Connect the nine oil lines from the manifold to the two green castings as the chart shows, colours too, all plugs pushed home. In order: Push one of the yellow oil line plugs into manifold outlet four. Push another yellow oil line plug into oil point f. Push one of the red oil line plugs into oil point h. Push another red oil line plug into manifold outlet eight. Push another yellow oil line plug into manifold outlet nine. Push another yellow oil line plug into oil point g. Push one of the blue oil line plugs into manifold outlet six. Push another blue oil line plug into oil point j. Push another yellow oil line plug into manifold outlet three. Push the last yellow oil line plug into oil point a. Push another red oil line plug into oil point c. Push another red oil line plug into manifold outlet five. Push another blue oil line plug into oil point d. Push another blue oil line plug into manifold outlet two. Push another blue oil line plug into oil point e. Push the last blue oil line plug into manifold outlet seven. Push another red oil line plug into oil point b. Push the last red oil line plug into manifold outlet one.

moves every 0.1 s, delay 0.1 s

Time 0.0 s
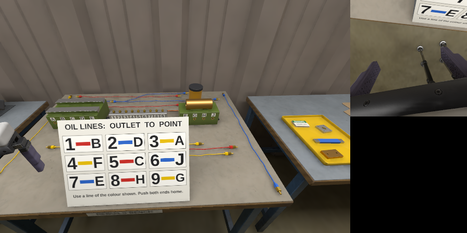C537 R411580299500600500593500537110e420544211

hold
R500497500
R500490500e500491500
R500482500e500482500
R500477500e500478500
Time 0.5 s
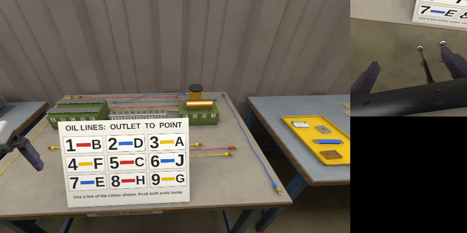C537 R411580299500600500593500537110e420543211

R500478500e500479500
R500482500e500480499
R500490500e500487499
hold
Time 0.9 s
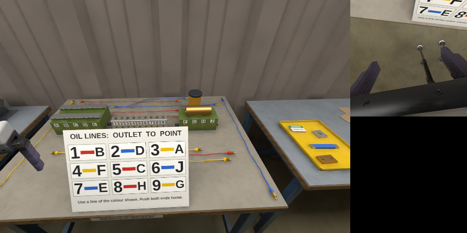C537 R411580299500600500593500537110e420544211

hold
hold
hold
hold
Re495509502
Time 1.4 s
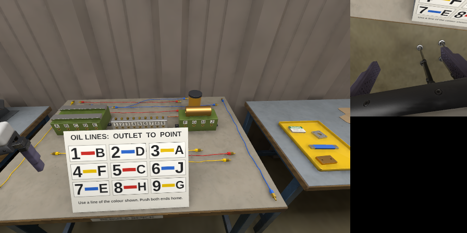C537 R411580299500600500593500537110e420544211

Re492514503
hold
hold
hold
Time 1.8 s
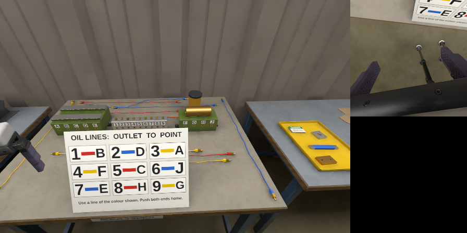C537 R411581299500600500593500537110e418548212

B501501499
B503505495
B507511490
B512518484
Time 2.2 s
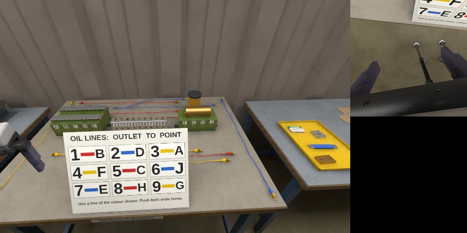C537 R410580299500600500593500537110e418548212

B516524478
B520529473
B523533469
B525536465
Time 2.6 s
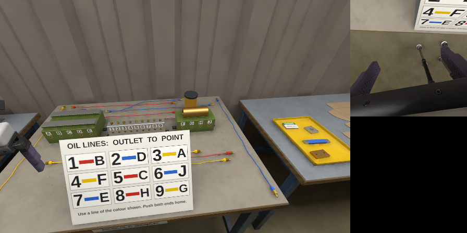C537 R411580299500600500593500537110e418548212

B527538463
B528540462
B527540463
B526538464
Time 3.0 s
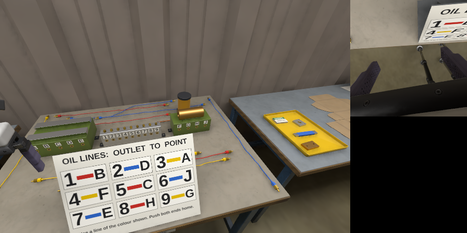C537 R411581299500600500593500537110e418547212

B525536466
B523533468
B520529472
B517524477
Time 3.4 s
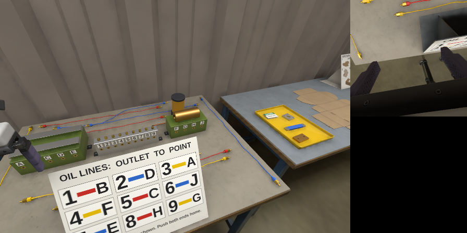C537 R411581299500600500593500537110e419547212

B512518483
B508511489
B503505495
hold
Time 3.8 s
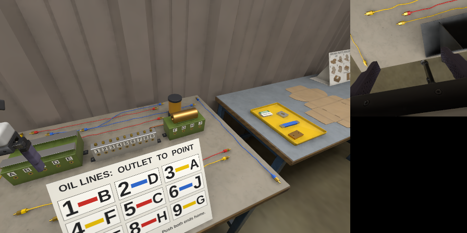C537 R411581299500600500593500537110e419547212

hold
hold
hold
R491507502500493500460
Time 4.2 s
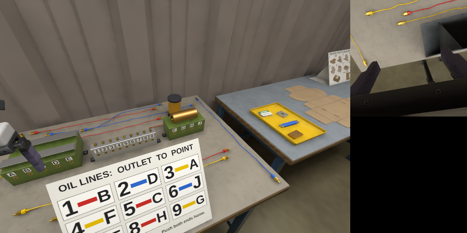C537 R411581299500600500593500537110e418547212

R483514504500486500460
R478519506500483500460
R477521507500482500500
R477522506500481500460e497503505
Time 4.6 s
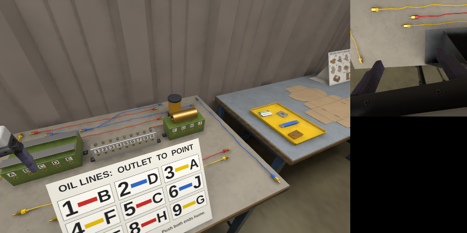C537 R402588301501600500582500558080e417550214

R477522505500481501460
R477522505500481501460
R478523506500481500465
R479524506500481500500
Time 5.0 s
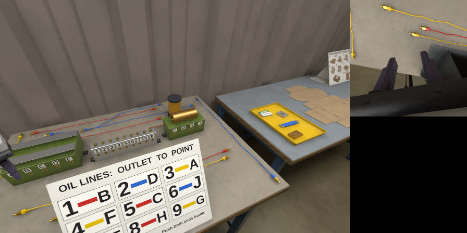C537 R392598304501600500562500579028e415552217

R480525505500481501500e496507507
R481525505500481501500e497505506
R481525505500481501500
R482526505500481500500
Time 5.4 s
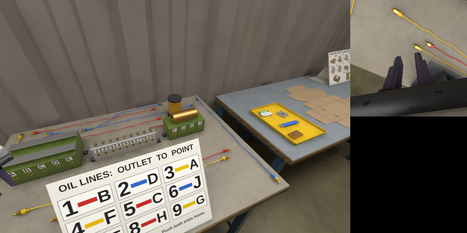C537 R383609306500600500536500593022e413556221

R483527504500481500500
R484528504501481501500
R486529503500481501500
R487529503500481500500e497511506
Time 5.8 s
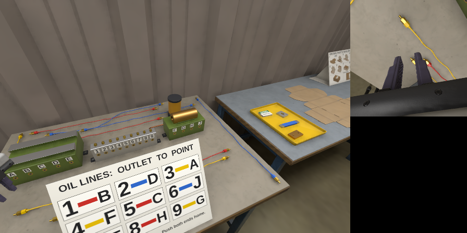C537 R376621308500600500508500600022e411562224

R488530503500481500500e497510507
R490530503500481501500
R491530502500482501500
R493527502500487500500
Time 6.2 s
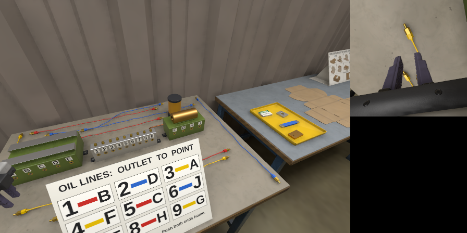C537 R372634309500600499479501598022e409568227

R495523502501494500500
R498513501
R499504499500499500500
hold
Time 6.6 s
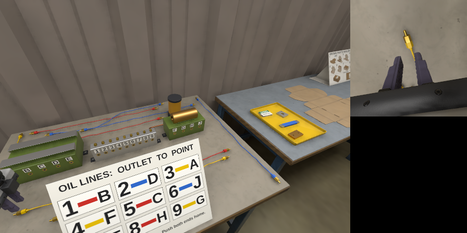C537 R370641309500600500474500596022e409571228

hold
R496509500500498501500e500500501
R492518500500495502500
R491525501500494502500
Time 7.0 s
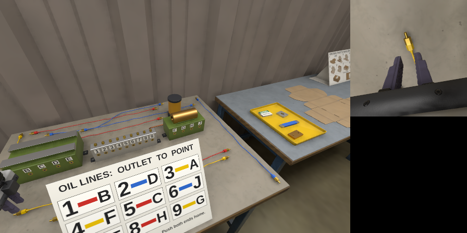C537 R369645309499600500470500595022e408573229

R493528501499494502500
R496523500499495501500
R499516500
hold
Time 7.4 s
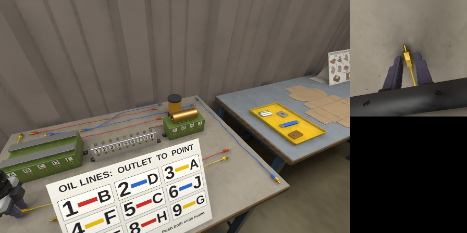C537 R367654309498600499463500593022e408578231

R500502500
hold
R500500500500500500478
R500500500
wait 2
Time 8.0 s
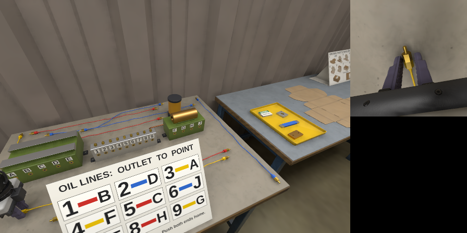C537 R367655309498600499464500593018e408579231

hold
hold
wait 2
Re500488501
Re501473506
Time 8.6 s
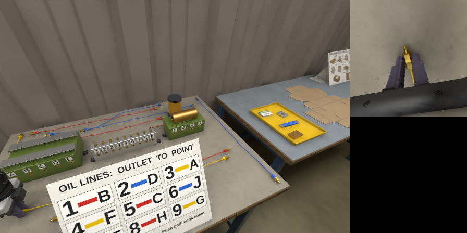C537 R367655309498600499464500593014e408578231

Re501463513
R500500500500501500500e503463514
Re504466516
Re506467518
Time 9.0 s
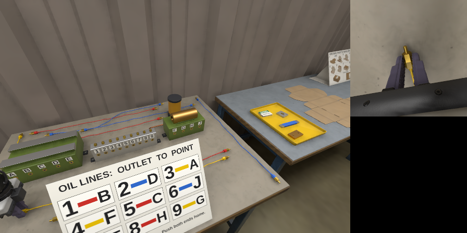C537 R367655310498600499464500593014e409562237

Re507470520
Re508472521
Re508475522
Re508480519
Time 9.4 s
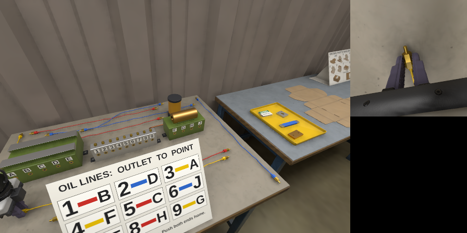C537 R367655310498600499464500593014e412550246

hold
R500500500
hold
hold
R500488500e501497493
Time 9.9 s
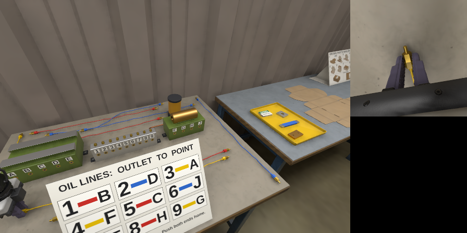C537 R367655309498600499464500593014e413547249

R502475501e501495485
R506466503500505500500e501495480
R511464507500512500500e501496481
R518467512500516499500e501499484
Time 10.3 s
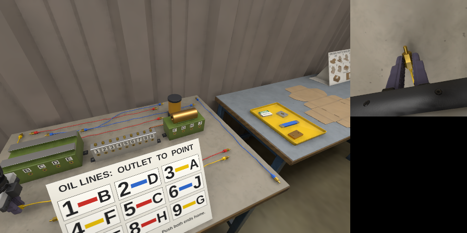C537 R369644311497600499469500595014e414545241

R524471516500518499500e500502488
R528478519500519499500e498507491
R530483520500519500500e496511495
R532488522500519500500e494515499
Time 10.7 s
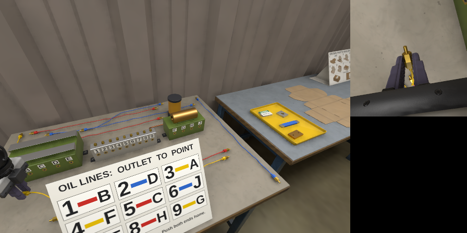C537 R379632318498600500497500600014e413547237

R533491522500518499500e495512504
R534494522500518499500
R534496522500519500500
R534497523500519500500
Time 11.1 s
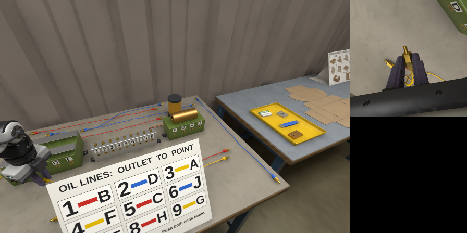C537 R394628327498600501524500597014e412551240

R535499523500518499500e501499519
R535500523500518499500e501499521
R534500523500519499500e501501521
R534500523500519499500
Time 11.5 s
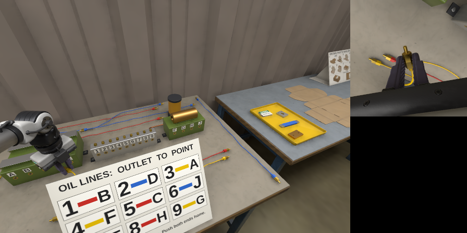C537 R409628337499600501551500586014e412550249

R535501523500518500500
R534501523500518500500
R534502523500519500500e504502526
R534503523500519500500e505502527
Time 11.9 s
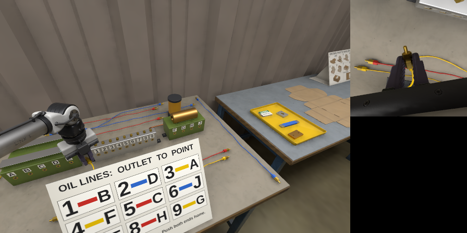C537 R424628347499600501573500569014e413552260

R534504523500519500500e505506528
R533506523500518500500e506508529
R530510523500517500500e507509529
R522517521500512500500e506512526
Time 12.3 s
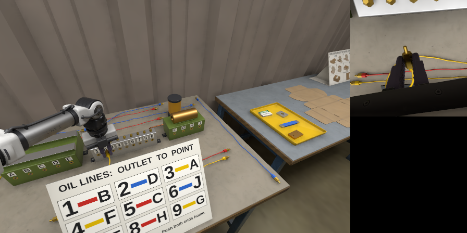C537 R440631358499600500590500543014e416555272

R513524517e504515520
R504530514500501499500e503518517
R499530513
R499519508
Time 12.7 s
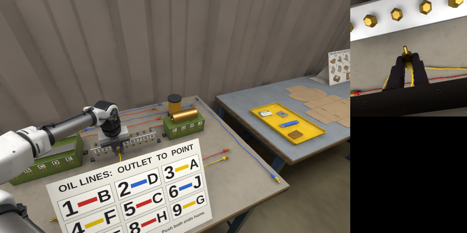C537 R443643365501600500592500539014e418563281

R499507503
R499501500
hold
hold
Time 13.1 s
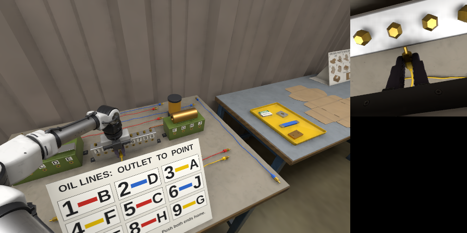C537 R443645366500600500592500539014e418564281

hold
hold
hold
hold
